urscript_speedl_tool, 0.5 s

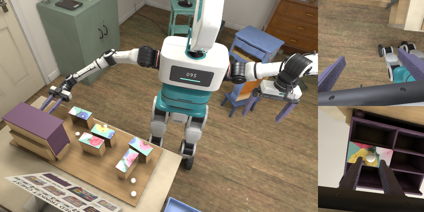R -567 969 749, -34 9 -94, 94 5 -34, 42. L 476 639 533, 0 100 0, -99 0 16, 128. Base. Camera 1106, 6 75 65, 100 -8 0

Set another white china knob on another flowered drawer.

speedl(in_tool([-0.006, 0.045, -0.069, -0.93, 1.05, -1.02]), a=5) # right
rq_move(171) # right
speedl(in_tool([0.000, 0.000, 0.000, 0.00, 0.00, 0.00]), a=5) # left
rq_move(0) # left
set_base([0.000, 0.000, 0.000])
